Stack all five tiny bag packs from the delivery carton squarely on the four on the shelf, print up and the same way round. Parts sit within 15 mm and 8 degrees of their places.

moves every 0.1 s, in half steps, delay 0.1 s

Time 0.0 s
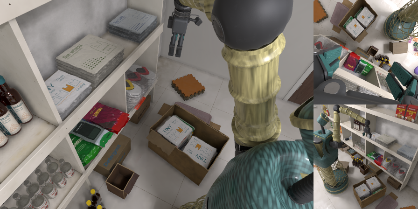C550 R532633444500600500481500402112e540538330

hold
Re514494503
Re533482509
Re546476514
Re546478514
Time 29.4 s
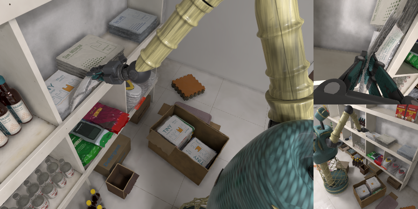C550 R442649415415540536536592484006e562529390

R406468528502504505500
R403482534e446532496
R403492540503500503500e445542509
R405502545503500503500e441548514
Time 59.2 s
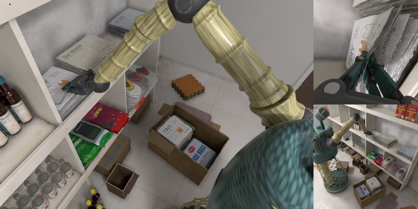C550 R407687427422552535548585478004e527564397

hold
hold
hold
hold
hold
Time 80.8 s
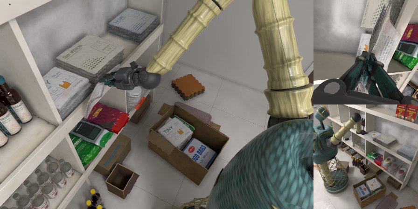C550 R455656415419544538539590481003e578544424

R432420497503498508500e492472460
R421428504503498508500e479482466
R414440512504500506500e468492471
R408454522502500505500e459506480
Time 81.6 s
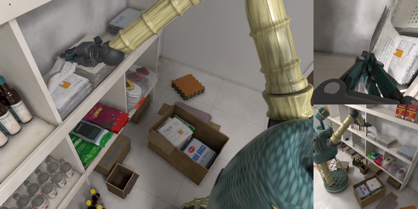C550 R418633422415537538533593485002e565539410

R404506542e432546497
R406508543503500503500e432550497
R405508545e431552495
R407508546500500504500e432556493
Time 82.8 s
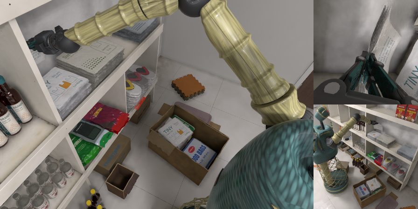C550 R377636440414535538531594485002e533562403

hold
R502498501
R503500503
hold
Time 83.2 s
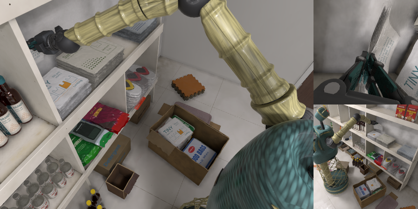C550 R377636440414535538531594485003e533562403

hold
hold
hold
hold
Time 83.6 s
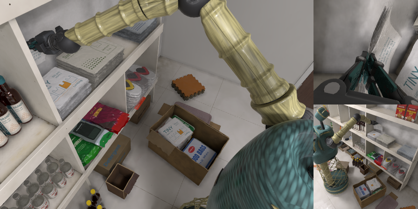C550 R377636441414535538531594485003e533562404

hold
hold
R501510496504510500500e483498472
R502522494507520498500e465498446
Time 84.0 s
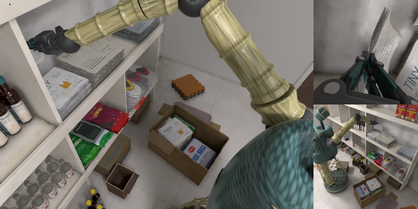C550 R378637441415535539531594485003e533562404

R504534489507520498500e467504453
R512540492505514498500e478508474
R523548490e491508496
R533548487501502498500e504504512
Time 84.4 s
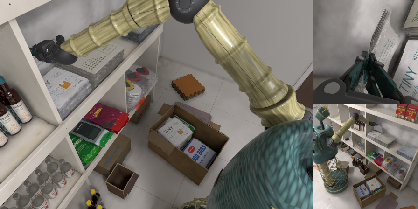C550 R379645439421534550531594486003e527563395

R542548480498500495500e512498518
R551550474496500494500e515494517
R555552474496500494500e515492512
R554554476497500492500e511494511
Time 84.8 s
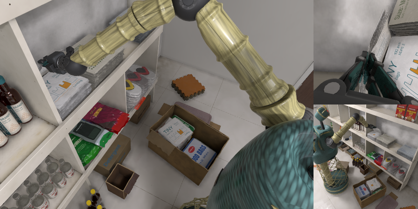C550 R389656434422538550535592484003e529562398

R549554478497500490500e508496507
R547554477497500490500e504498506
R545552479495500490500e504500506
R542548480495500492500e502500505
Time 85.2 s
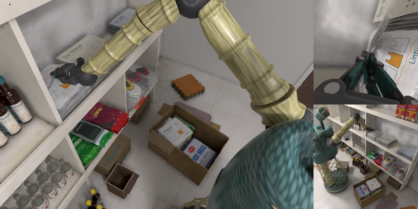C550 R400668430425544549540590482003e531561400

R537546482497500492500e499502502
R534544485497500492500e499504504
R532544484497500492500e499506504
R527536487497500492500e499506504
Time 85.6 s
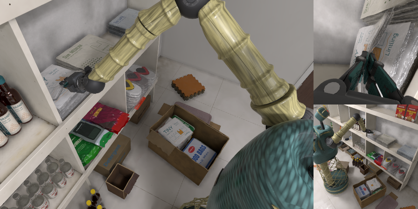C550 R408679426428550548546586479003e531562402

R516522491
R505506498
hold
hold
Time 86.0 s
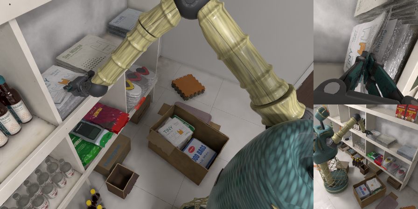C550 R410683425429552547548585478003e531563402

hold
hold
hold
R503502493500504500500
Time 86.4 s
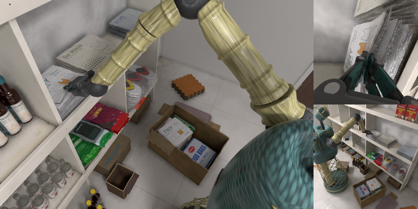C550 R410683425429552547548585478003e531563402

R505506487500508500500
R502506488
R500502496501502498522
R500498500
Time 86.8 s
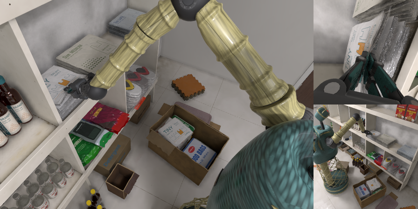C550 R411684423431552550547585477003e529563400

R500492500
R500490500
R503490497
R518492488
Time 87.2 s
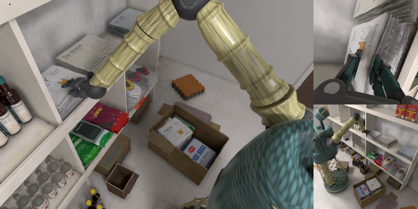C550 R411682423431552550548585477028e529562398

R532492478498500499503
R538488474e523478507
R540484475500498500521e527476508
R547476479496496499500e539464509
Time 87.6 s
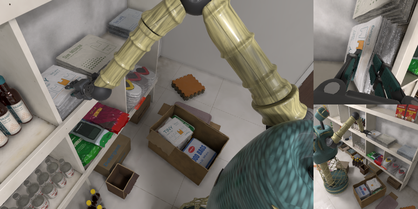C550 R418680418431553550548585476034e533558398

R553460486493492497532e558450512
R558446494490490494500e573442515
R558440499488488491539e580440514
R556440505488488491500
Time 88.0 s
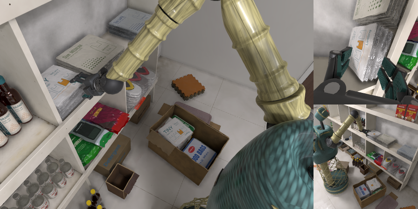C550 R430671416430557542552582475078e545548401

R552444505490490492526
R542454501492492493500
R530464501493494495500
R515482501
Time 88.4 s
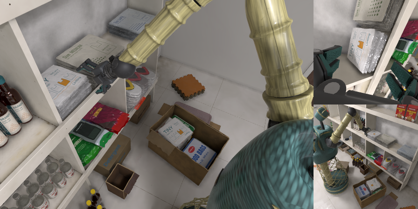C550 R440660416430563533557577473112e560536401

R505496504499498497500
hold
R501498498500500500500
R500498496
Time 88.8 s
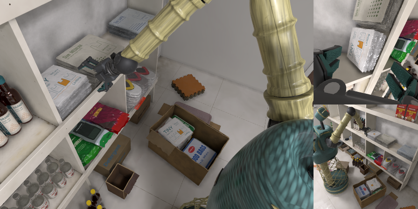C550 R441659417430564532559576473112e563534400

hold
hold
hold
hold
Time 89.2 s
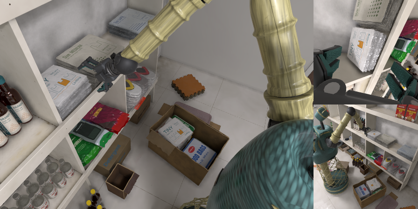C550 R441659417430564532558577473112e563534399

hold
R511518494499510502500e493508508
R520538488501520503500e480516507
R528552483500528504500
R534562479500534504500
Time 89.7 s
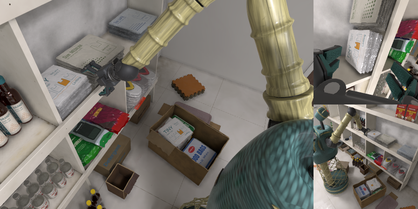C550 R444664415433563539554577468112e561535400

R535564477502536505500
R534564479502536505500e436534482
R536564479502536505500e434538481
R538566480502538505500e431542473
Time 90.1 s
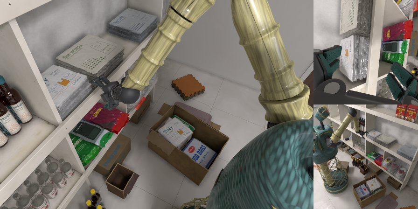C550 R452678411443560555540580455112e550542398

R541572482502536505500
R547580484501534503500
R554584493501532503500
R558588501500526500500e446564507
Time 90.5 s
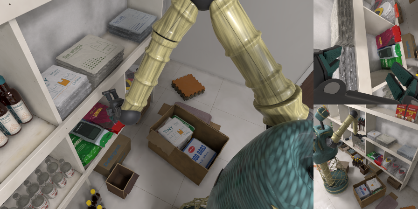C550 R461694407457558569524581447112e535552393

R559588508498520499500e457566522
R561586515496516499500e468564528
R559586519494512498500e476562534
R560584521494510498500e481562538
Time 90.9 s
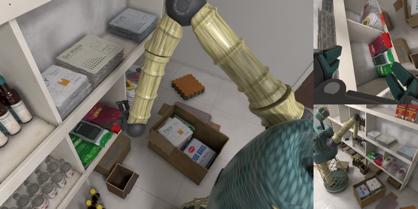C550 R474714410468560574517580442112e526566397

R562582524494506498500e486562542
R562580528493502495500e493560545
R561580530493500495500e500560549
R561580532493500497500e505562553
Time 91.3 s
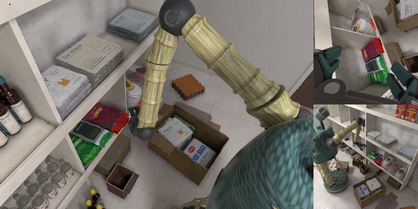C550 R488732416472564572516577438112e522579406

R560578534491498496500e510560553
R559576536491496496500e512558552
R561576536491494495500e519560557
R563576537491494495500
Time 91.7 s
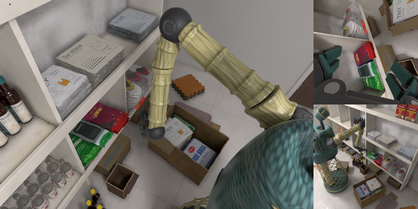C550 R501749423472569567519573434112e524593417

R562576539491494496500
R560574538489492496500e534558556
R560574540490490494500e537556555
R561574541491492495500e536558550
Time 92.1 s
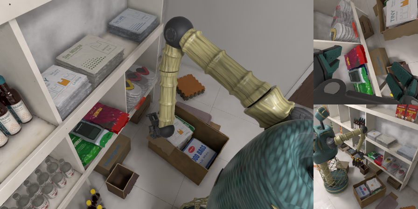C550 R514766432472574561526567430112e530606429

R561574541491492495500e541562550
R560574538491490495500
R560574540491490495500
R561574541490492494500
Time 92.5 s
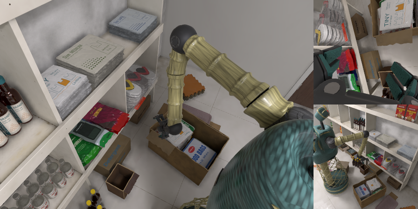C550 R527783441471579554534561428112e538620440

R560574540490492494500e549558540
R561574541491492495500
R562574539491492495500
R560572540491490495500e554556534
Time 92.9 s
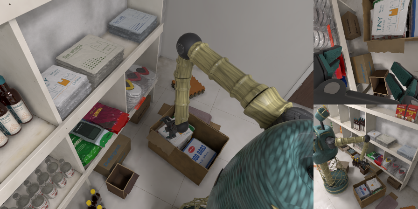C550 R542802452472584546541554427112e549636449

R560572540491490495500e556556532
R561574541491492495500e554556527
R561574541492492493500e550558521
R560572540492492493500e554556521
